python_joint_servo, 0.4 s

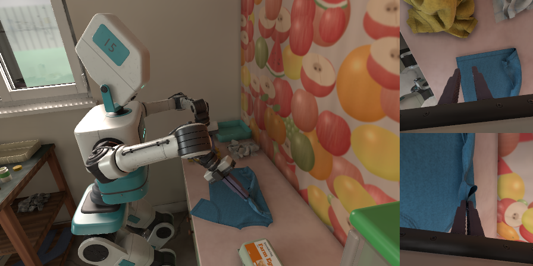R joints 113 24 -128 119 -124 79 39, 517 -189 69, 61 -31 -72, 65 -33 69, 4. L joints 85 30 -77 111 82 -98 -20, 434 87 106, 14 -2 -99, 98 -15 14, 28. Torso joints 219. Base. Camera 279 -899 701, 10 90 -43, 99 -15 -8
right.servo_j([1.967, 0.427, -2.240, 2.082, -2.167, 1.385, 0.680])
right.gripper.move(0.004)
left.servo_j([1.490, 0.527, -1.352, 1.931, 1.432, -1.712, -0.348])
left.gripper.move(0.028)
torso.move(0.219)
base.move(0.000, 0.000, 0.000)

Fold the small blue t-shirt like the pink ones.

right.servo_j([1.858, 0.339, -2.328, 2.138, -2.388, 1.503, 0.886])
right.gripper.move(0.005)
